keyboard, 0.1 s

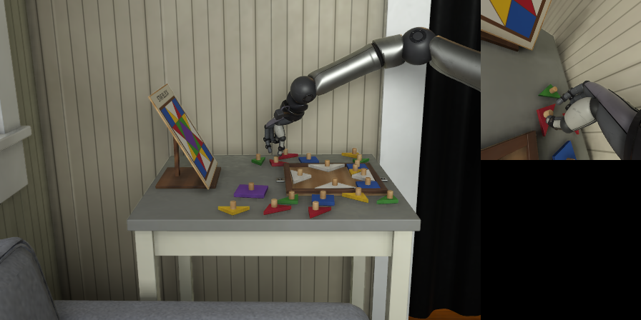R 87 364 1414, -1 100 0, -61 0 80, 15, tips 13 20 104, 13 59 105, 5 36 62, -9 34 55. Base. Camera 406, -1 27 96, 100 2 0

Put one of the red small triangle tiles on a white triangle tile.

> d1 f7 s1 x3 thumb 0 4 0 index 0 -2 0
